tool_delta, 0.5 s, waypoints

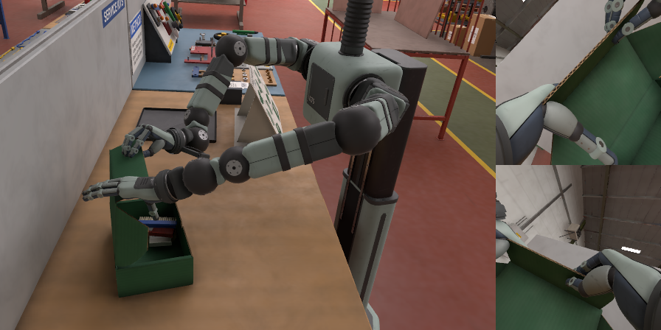R -229 484 870, -56 33 -76, -40 -91 -10, 0, tips 15 32 104, 18 41 105, 3 42 105, -10 43 102. L -221 543 743, -43 89 14, 90 44 0, 81, tips 21 28 95, 21 -113 90, 3 -120 94, -13 -114 89. Base. Camera 747, 3 49 87, 100 -7 0

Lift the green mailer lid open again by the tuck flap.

R485500498501498501500t504535477i497478487m501489493r501495497 L495505494502512506500t502502498i500500500m500500500r500500501 B500499500
